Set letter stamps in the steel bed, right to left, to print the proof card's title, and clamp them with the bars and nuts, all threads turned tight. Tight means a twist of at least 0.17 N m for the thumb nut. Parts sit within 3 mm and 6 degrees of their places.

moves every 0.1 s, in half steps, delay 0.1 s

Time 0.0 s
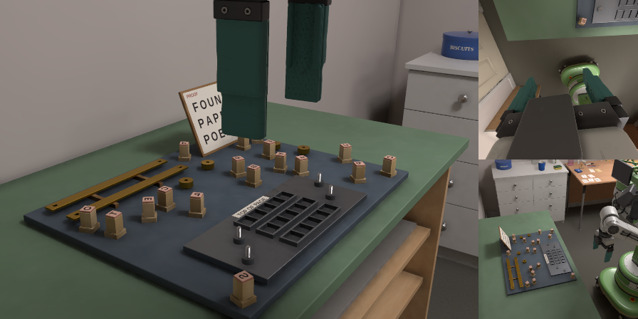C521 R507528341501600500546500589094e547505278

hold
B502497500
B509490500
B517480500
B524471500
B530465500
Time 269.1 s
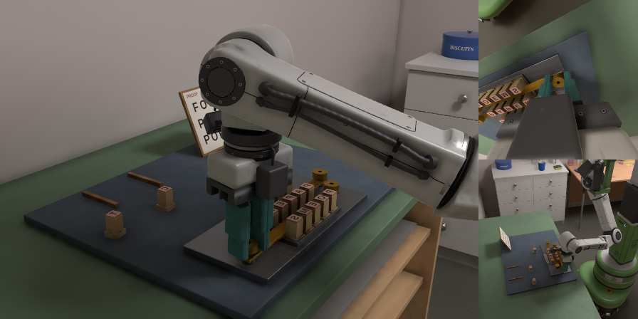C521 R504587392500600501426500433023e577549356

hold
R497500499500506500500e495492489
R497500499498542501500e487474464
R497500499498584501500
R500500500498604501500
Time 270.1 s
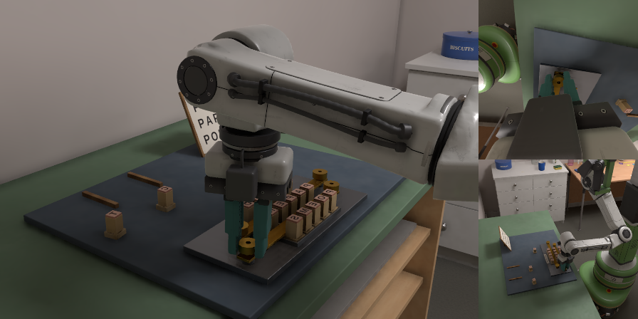C521 R503587392500600501406500534022e567532338

R503500501498606501500e463438466
R504500500500608500500
R504500500499608498500
R504500498497606499500
R504500498497606499500
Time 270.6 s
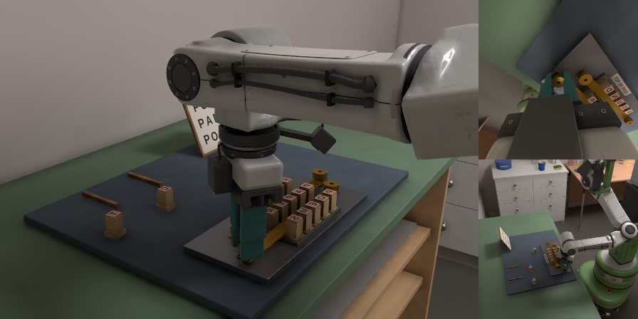C521 R503587392500600501476499597022e558516330

R506500498497608499500
R506500498498608501500e460440489
R506500498498606501500
R505500496497606499500
R505500496496608500500
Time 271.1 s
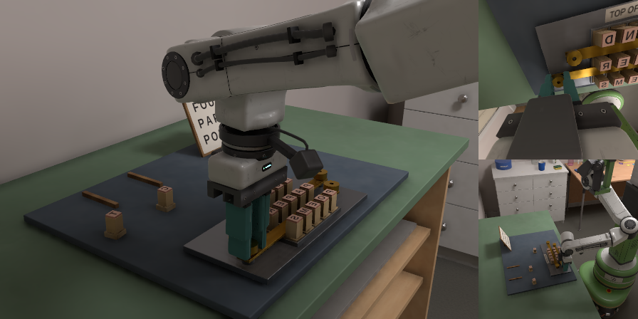C521 R503587392500600501568499574022e548502327

R505500496496608500500
R505500496498606501500
R503500497498606501500
R502500495496606502500
R502500495496606502500
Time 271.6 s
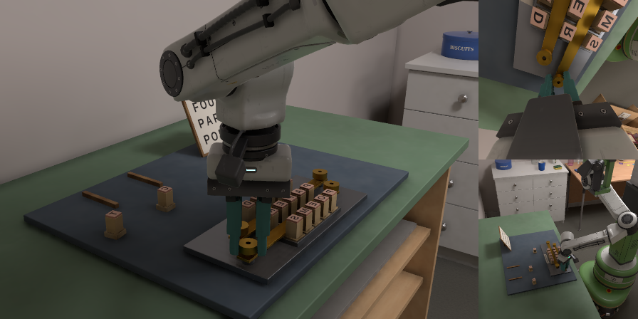C521 R503587392500600500599500485022e539490328

R502500495498608501500e485476504
R500500496498608501500e492484501
R500500496498606501500e498496501
R500500496499606503500e500496500
R501500497499600503500e506504498
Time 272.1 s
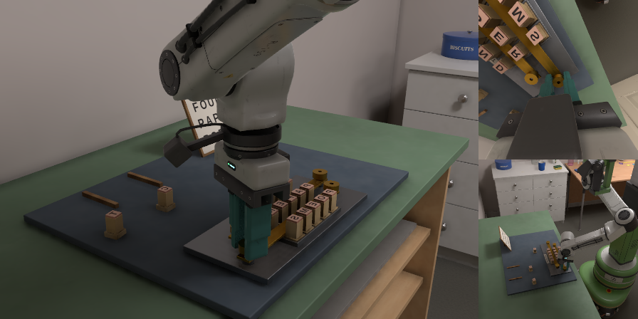C521 R503587392500600500542500409022e535484329

R499500498499564503500
R499500498498524501500
hold
hold
R499500498498500501510
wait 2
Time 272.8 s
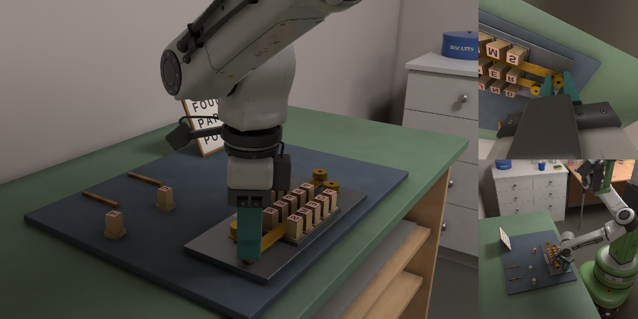C521 R503587392500600500495500400022e535484329

hold
hold
hold
R500498500500476500500
R500498500500434500500
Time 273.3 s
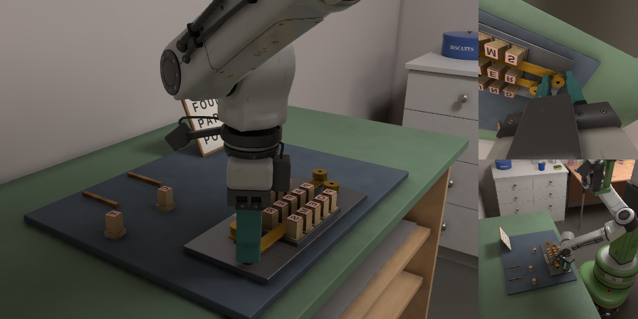C521 R503587392499600500497500400032e535484329

R501500502502404499500
R503500501502396499500
R502500499500394500500
R500500500500392500500
R500500500500392500500
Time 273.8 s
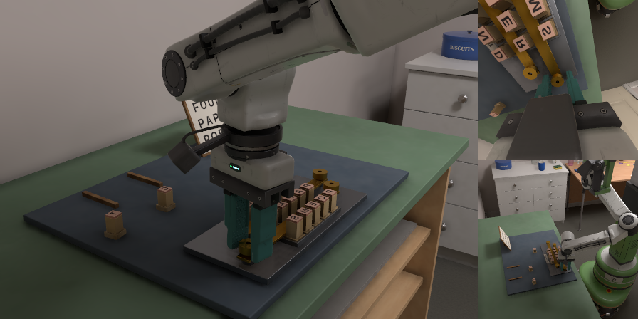C521 R503587392500600500575500434032e542493327

R500500500500394500500
R500500500500394500500
R500500500500394500500
R500500500500394500500
R500500500500394500500
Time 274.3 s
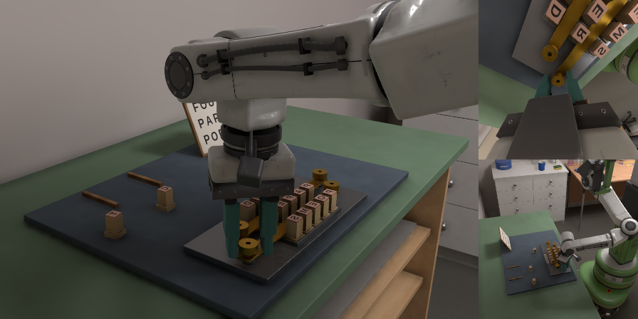C521 R503587391500600500597500526032e552507328

R501498502500392500500
R500498500500392500500
R500500500502394499500
R500502500502394499500
R500500500500394500500
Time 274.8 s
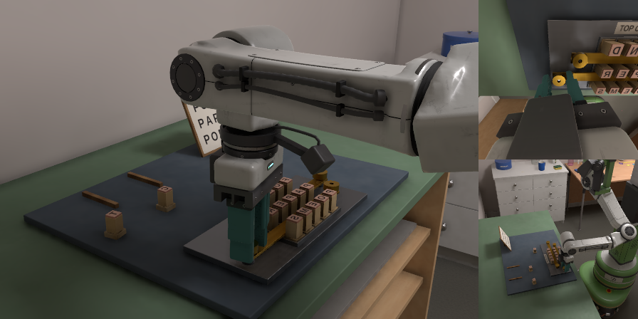C521 R503587392501600500532499595032e562522332

R500500500500394500500
R500500500500394500500
R500500500500394500500
R500498500500394500500e518536531
R500498500500392500500e508514514
